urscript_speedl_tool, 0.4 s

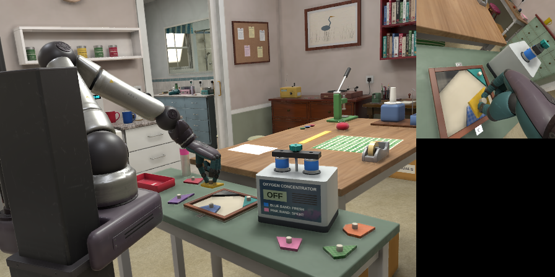R -22 351 1114, 0 100 0, 100 0 -7, 1, tips 15 36 124, 16 60 125, 6 44 67, -10 41 60, -21 40 54. Camera 451, -2 19 98, 100 8 0

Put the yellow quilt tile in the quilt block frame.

speedl(in_tool([0.012, -0.072, 0.092, -0.02, 0.01, 0.39]), a=5)
rq_move(255)
set_thumb([0.000, 0.000, 0.000])
set_index([0.000, 0.000, 0.000])
set_middle([0.000, 0.000, 0.000])
set_ring([0.000, 0.000, 0.000])
set_little([0.000, 0.000, 0.000])
